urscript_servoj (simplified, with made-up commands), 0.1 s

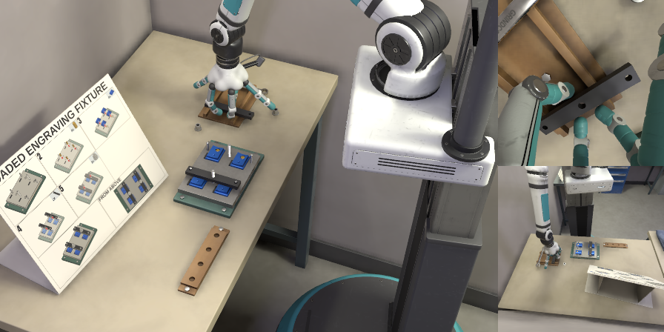R joints 30 57 102 0 20 -107, 492 -252 32, 0 0 -100, 22 97 0, 36, tips 0 -27 147, 113 -36 129, 15 21 147, -16 21 147, -111 -36 130. Torso joints 874. Base. Camera 157 1304 1364, 13 -70 -70, -98 -18 1
servoj([0.5289, 1.0000, 1.7818, 0.0011, 0.3525, -1.8748])
rq_move(196)
set_thumb([0.000, -0.027, 0.147])
set_index([0.113, -0.036, 0.129])
set_middle([0.015, 0.021, 0.147])
set_ring([-0.016, 0.021, 0.147])
set_little([-0.111, -0.036, 0.130])
set_torso([0.874])
set_base([0.000, 0.000, 0.0000])

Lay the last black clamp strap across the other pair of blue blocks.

rq_move(214)
set_thumb([0.000, -0.020, 0.147])
set_index([0.112, -0.036, 0.130])
set_middle([0.013, 0.018, 0.147])
set_ring([-0.012, 0.016, 0.147])
set_little([-0.113, -0.037, 0.129])
set_base([0.000, 0.000, -0.0002])
